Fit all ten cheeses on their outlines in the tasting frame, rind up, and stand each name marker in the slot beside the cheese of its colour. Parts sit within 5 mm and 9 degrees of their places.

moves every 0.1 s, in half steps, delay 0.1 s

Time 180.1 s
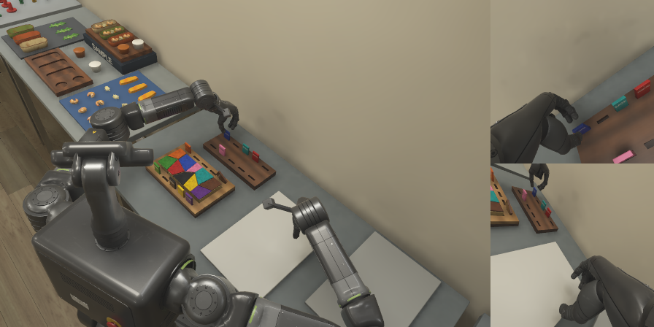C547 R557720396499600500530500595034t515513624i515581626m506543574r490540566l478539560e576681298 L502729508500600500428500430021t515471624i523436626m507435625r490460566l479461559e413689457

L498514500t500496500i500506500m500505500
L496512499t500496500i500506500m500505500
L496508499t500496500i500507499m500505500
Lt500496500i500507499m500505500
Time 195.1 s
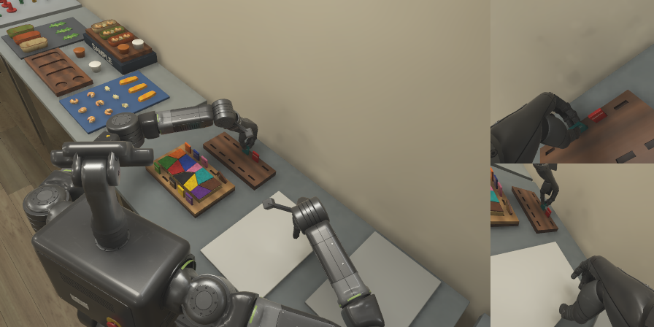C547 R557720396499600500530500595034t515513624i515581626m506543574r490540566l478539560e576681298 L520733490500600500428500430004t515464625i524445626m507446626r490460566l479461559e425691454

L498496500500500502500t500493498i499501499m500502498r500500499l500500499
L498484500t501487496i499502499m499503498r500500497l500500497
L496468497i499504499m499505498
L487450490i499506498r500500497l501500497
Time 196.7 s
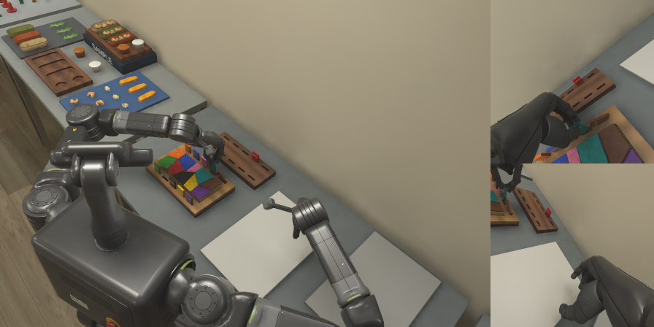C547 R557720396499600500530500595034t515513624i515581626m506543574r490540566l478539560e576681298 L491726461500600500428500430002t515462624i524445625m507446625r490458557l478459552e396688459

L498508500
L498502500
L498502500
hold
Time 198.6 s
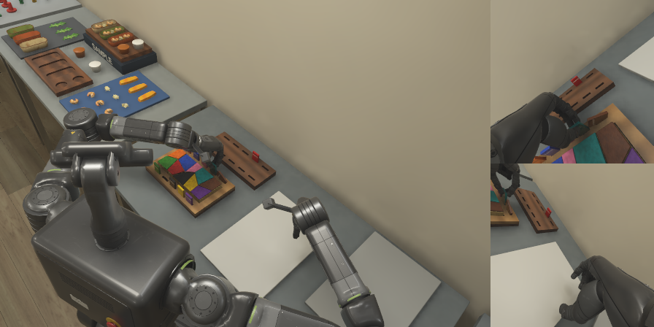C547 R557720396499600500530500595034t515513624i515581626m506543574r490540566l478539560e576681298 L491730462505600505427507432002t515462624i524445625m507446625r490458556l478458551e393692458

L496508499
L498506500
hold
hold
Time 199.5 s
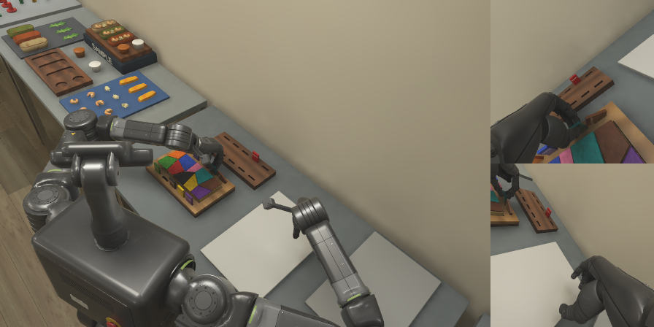C547 R557720396499600500530500595034t515513624i515581626m506543574r490540566l478539560e576681298 L491732462505600505427507432002t515463624i524445625m506446625r490457556l478458551e393693458

L498482500t500502500i500498500m500498500
L500466500t500502500i500497500m500498500
L509456505t500505500i500494500m500493500r500500501l500501501
L524460514t500509500i500490500m500489500r500502503
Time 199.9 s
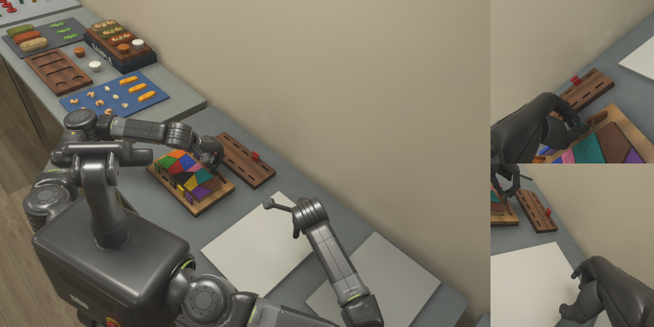C547 R557720396499600500530500595034t515513624i515581626m506543574r490540566l478539560e576681298 L492729462505600505427507432007t515465624i524443625m506443625r490458556l478458551e393692458

L557474528498498502500t500507500r500501506l501502505e560478502
L587488545497498504500l501501504e587482500
L613498556495498505500r500500503l501502504e618486492
L622500564495498505500t500501500r500500502l501501503e630490482
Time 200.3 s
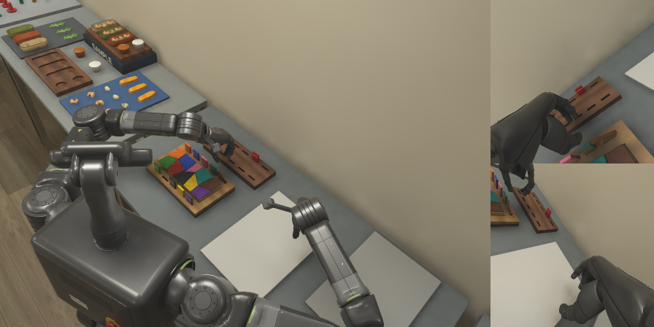C547 R557720396499600500530500595034t515513624i515581626m506543574r490540566l478539560e576681298 L501724467504600504427505432025t515473624i524433625m506433625r490459561l479460555e403688458

L617502559495498503500r500500502
L598508550498498502500r500500502l500500502
L564514533500498500500r500500502
L536520519500498500500r500500502
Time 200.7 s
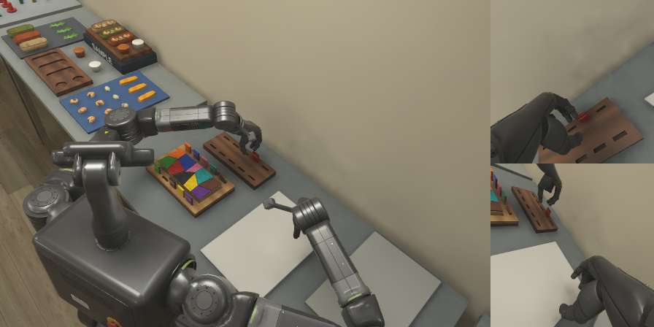C547 R557720396499600500530500595034t515513624i515581626m506543574r490540566l478539560e576681298 L524725478500600500428500431026t515474624i524433625m507432626r490459564l479461558e427686454

L511516510l500499501
L501510504
hold
hold
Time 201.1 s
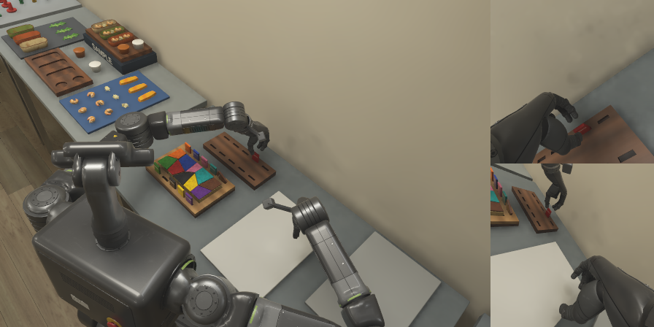C547 R557720396499600500530500595034t515513624i515581626m506543574r490540566l478539560e576681298 L529728481500600500428500430026t515474624i524433625m507432626r490459566l479461559e433688452

hold
L498506498t500497500i500502500m500503500
L498514500t500495500i500504500m500506500
L498518500i500504500
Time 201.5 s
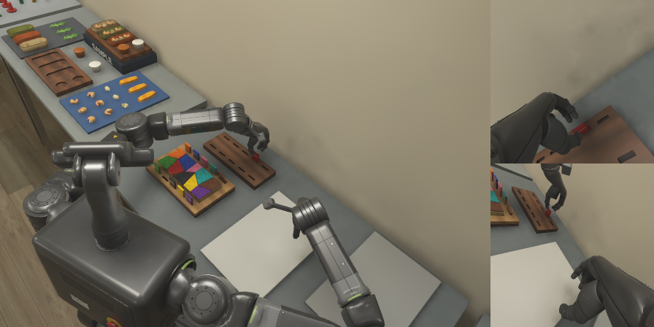C547 R557720396499600500530500595034t515513624i515581626m506543574r490540566l478539560e576681298 L529729481500600500428500430023t515472624i524434625m506434626r490459566l479461560e433688452

L498514500t500496500i500505500m500506500
L498510500t500496500i500505500m500506500
L498506500t500496500i500505500m500506500
Lt500496500i500505500m500506500
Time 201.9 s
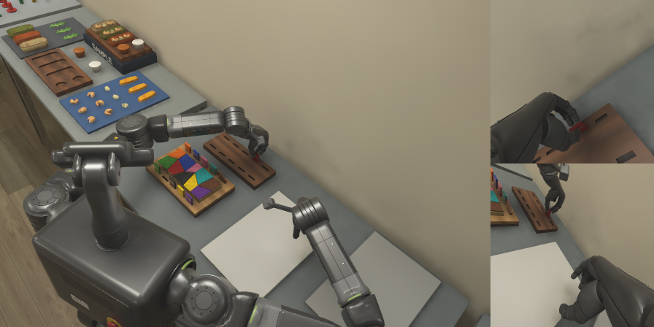C547 R557720396499600500530500595034t515513624i515581626m506543574r490540566l478539560e576681298 L529732481500600500428500430011t515467624i524440625m507442626r490459566l479461560e433690451

L496500497t500496500i500505500m500506500
Lt500496500i500505500m500505500
Lt500501500i500505500m500501499
Lt500497499i499501499m499503498
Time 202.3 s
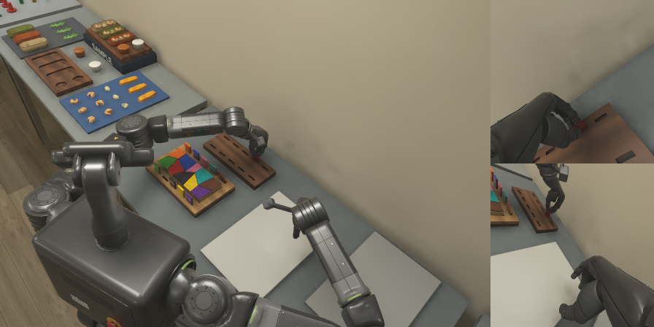C547 R557720396499600500530500595034t515513624i515581626m506543574r490540566l478539560e576681298 L529733481500600500428500430003t515464625i524445626m507447627r490459566l479461560e433690451

L498496500t500491497i499502498m499505497r500500498l500500499
L498484500t501486495i499503498m499506497r500500497l501500497
L496468499t501488496
L492440497i499504499r500500497l501499497
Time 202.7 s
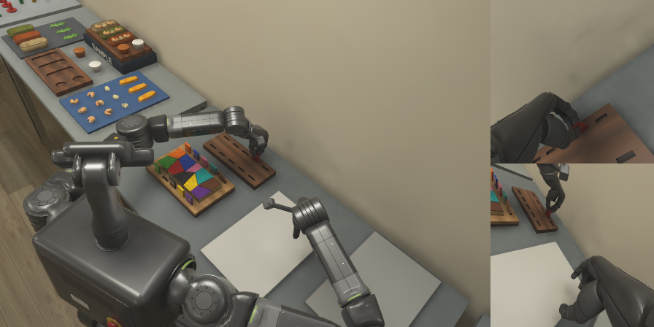C547 R557720396499600500530500595034t515513624i515581626m506543574r490540566l478539560e576681298 L529731481500600500428500430002t515463624i524446625m506447626r490459564l479461558e433690451

L481420493r500500497e485456506
L456428484l500500498
L427456474r500500497l500500498
L396480465500500500500
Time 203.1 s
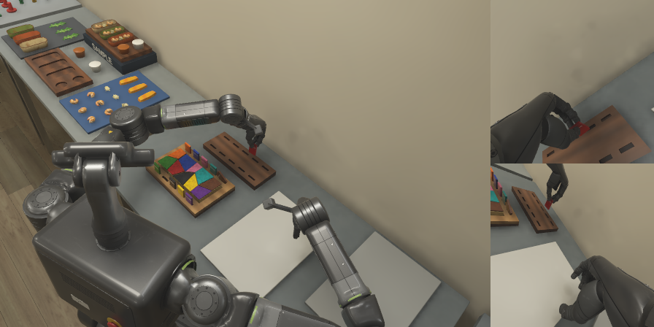C547 R557720396499600500530500595034t515513624i515581626m506543574r490540566l478539560e576681298 L524719479500600500428500430002t515463624i524445625m506447626r490460561l479460555e430684453

L377492456i499505498r500499497l500499498
L367500453
L366500451e378502509
L364498450r499499498l500499498e373498500
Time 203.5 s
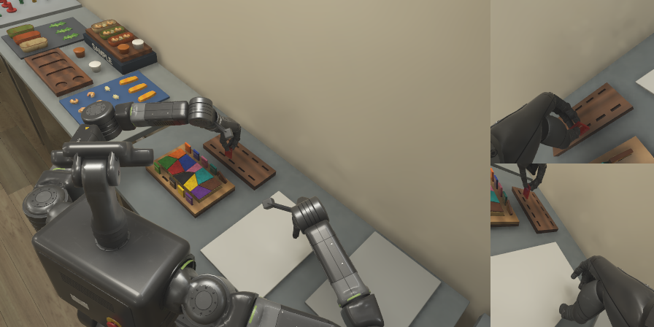C547 R557720396499600500530500595034t515513624i515581626m506543574r490540566l478539560e576681298 L501718471501600501428501430002t515463624i524446625m506447626r490459558l479459553e408685458

L362498448
L362500448
L364500450
L369500453
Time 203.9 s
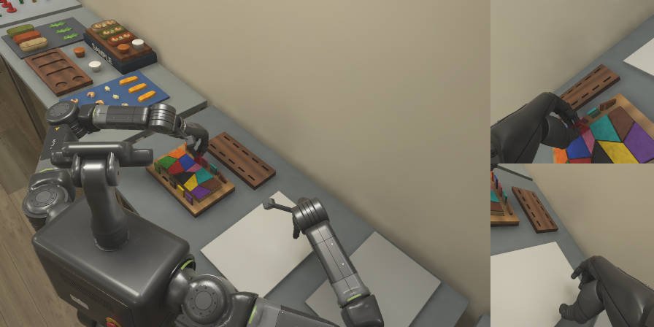C547 R557720396499600500530500595034t515513624i515581626m506543574r490540566l478539560e576681298 L475718461501600501428501430002t515463624i524446625m506447626r490458556l478458551e383685457

L377500454
L402504464500500502500
L431512474
L463530487
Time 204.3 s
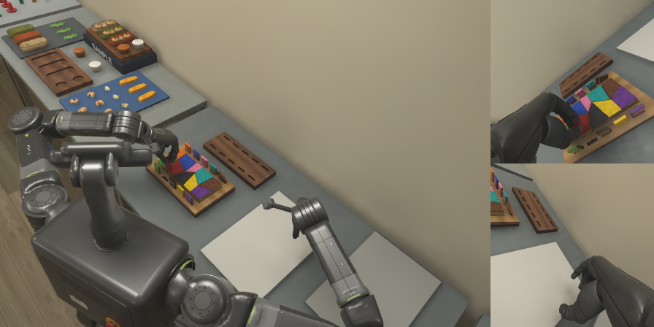C547 R556720396499600500530500595034t515513624i515581626m506543574r490540566l478539560e576681298 L454718453500600501429501430002t515463624i524446625m506447626r490458556l478458551e361686449

L485546494e476512486
L496546499
L498532500
L500516502
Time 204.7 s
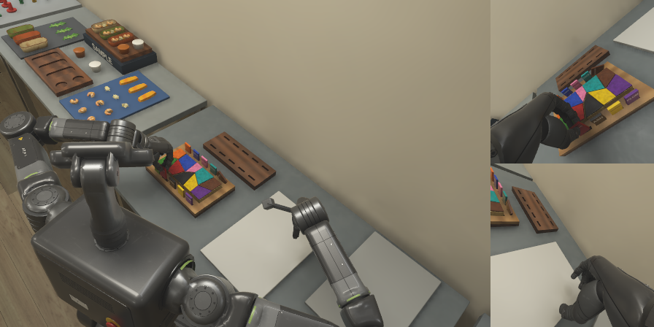C547 R557720396499600500530500595034t515513624i515581626m506543574r490540566l478539560e576681298 L451726452500600501428500430002t515463624i524446625m506447626r490458556l478458551e355688445

L500508500
L500504500
Lt500490497r500499500
hold
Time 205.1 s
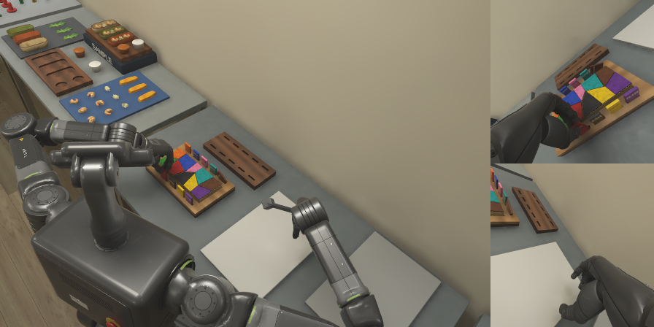C547 R556720396499600500530500595034t515513624i515581626m506543574r490540566l478539560e576681298 L451728452500600501428500430002t515463624i524446625m506447626r490458556l478458551e355689445

hold
hold
hold
hold
hold
hold
L500500502
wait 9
L500500500502502498500
L500500500505506497500
